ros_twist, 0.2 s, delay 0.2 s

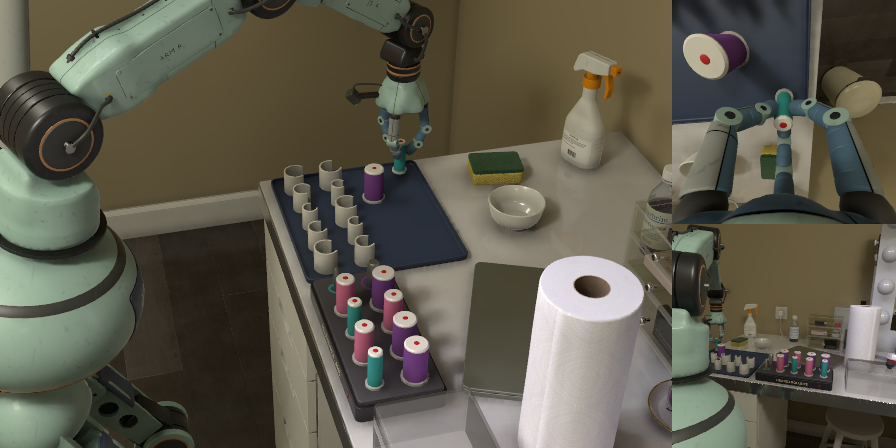R 564 291 65, 0 -1 -100, 55 83 -1, 15, tips 0 -16 146, 13 7 146, -13 8 147. Base. Camera 88 -1325 1101, 17 79 -58, 98 -22 0

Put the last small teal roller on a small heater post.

twist: {linear: {x: -0.105, y: -0.180, z: 0.134}, angular: {x: 0.00, y: 0.00, z: 0.00}}
gripper: {position: 0.000}
thumb: {thumb_x: 0.000, thumb_y: 0.000, thumb_z: 0.000}
index: {index_x: 0.000, index_y: 0.000, index_z: 0.000}
middle: {middle_x: 0.000, middle_y: 0.000, middle_z: 0.000}
cmd_vel: {linear: {x: 0.000, y: 0.000}, angular: {z: 0.00}}
